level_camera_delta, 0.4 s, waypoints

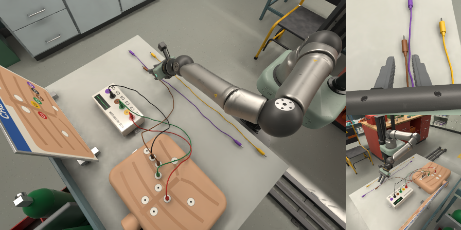R -74 687 586, -56 66 49, 68 3 73, 27. Camera 741, 2 89 45, 100 -2 0

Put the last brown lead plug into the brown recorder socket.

R499504505503499498500
